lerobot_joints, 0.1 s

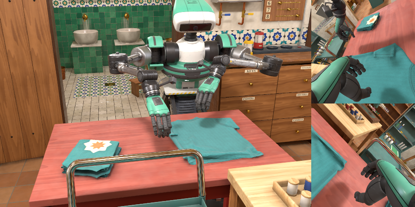R joints 103 45 -87 70 83 -57 11, 703 -249 116, 0 1 -100, 96 28 0, 49, tips 15 15 124, 21 79 125, 4 80 125, -13 80 122, -28 82 110. L joints 93 34 -75 110 70 -69 27, 497 -29 124, 0 0 -100, -66 75 0, 44, tips 15 -18 124, 21 -77 125, 4 -77 125, -12 -77 122, -28 -79 109. Torso joints 175. Base. Camera 1764 -394 644, -93 11 -36, 12 99 -1
{"right_j1.pos": 103.5, "right_j2.pos": 45.0, "right_j3.pos": -87.4, "right_j4.pos": 70.5, "right_j5.pos": 83.2, "right_j6.pos": -56.8, "right_j7.pos": 11.2, "right_grip.pos": 51, "right_thumb_x.pos": 15.1, "right_thumb_y.pos": 15.2, "right_thumb_z.pos": 124.4, "right_index_x.pos": 20.9, "right_index_y.pos": 78.7, "right_index_z.pos": 125.2, "right_middle_x.pos": 3.8, "right_middle_y.pos": 80.0, "right_middle_z.pos": 125.0, "right_ring_x.pos": -12.9, "right_ring_y.pos": 80.5, "right_ring_z.pos": 121.7, "right_little_x.pos": -27.7, "right_little_y.pos": 82.1, "right_little_z.pos": 109.6, "left_j1.pos": 93.5, "left_j2.pos": 34.2, "left_j3.pos": -74.9, "left_j4.pos": 110.2, "left_j5.pos": 70.3, "left_j6.pos": -68.8, "left_j7.pos": 27.1, "left_grip.pos": 46, "left_thumb_x.pos": 14.8, "left_thumb_y.pos": -17.8, "left_thumb_z.pos": 124.1, "left_index_x.pos": 21.3, "left_index_y.pos": -77.0, "left_index_z.pos": 125.4, "left_middle_x.pos": 4.2, "left_middle_y.pos": -77.1, "left_middle_z.pos": 125.4, "left_ring_x.pos": -12.5, "left_ring_y.pos": -76.9, "left_ring_z.pos": 121.9, "left_little_x.pos": -27.8, "left_little_y.pos": -79.3, "left_little_z.pos": 109.4, "t1.pos": 174.6, "forward.pos": 0.0, "left.pos": 0.0, "turn_left.pos": 0.0}

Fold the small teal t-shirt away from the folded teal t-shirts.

{"right_j1.pos": 103.1, "right_j2.pos": 40.1, "right_j3.pos": -88.2, "right_j4.pos": 66.9, "right_j5.pos": 80.7, "right_j6.pos": -56.1, "right_j7.pos": 15.4, "right_grip.pos": 51, "right_thumb_x.pos": 15.0, "right_thumb_y.pos": 15.4, "right_thumb_z.pos": 124.2, "right_index_x.pos": 20.9, "right_index_y.pos": 78.4, "right_index_z.pos": 126.0, "right_middle_x.pos": 3.8, "right_middle_y.pos": 79.7, "right_middle_z.pos": 124.8, "right_ring_x.pos": -12.9, "right_ring_y.pos": 80.3, "right_ring_z.pos": 121.7, "right_little_x.pos": -27.7, "right_little_y.pos": 81.6, "right_little_z.pos": 109.5, "left_j1.pos": 94.2, "left_j2.pos": 27.7, "left_j3.pos": -76.9, "left_j4.pos": 106.3, "left_j5.pos": 69.9, "left_j6.pos": -67.4, "left_j7.pos": 25.9, "left_grip.pos": 43, "left_thumb_x.pos": 14.8, "left_thumb_y.pos": -20.1, "left_thumb_z.pos": 124.2, "left_index_x.pos": 21.3, "left_index_y.pos": -74.4, "left_index_z.pos": 125.4, "left_middle_x.pos": 4.2, "left_middle_y.pos": -75.2, "left_middle_z.pos": 125.4, "left_ring_x.pos": -12.5, "left_ring_y.pos": -75.9, "left_ring_z.pos": 121.9, "left_little_x.pos": -27.8, "left_little_y.pos": -77.9, "left_little_z.pos": 109.4, "t1.pos": 174.7, "forward.pos": 0.2, "left.pos": 0.0, "turn_left.pos": 0.0}
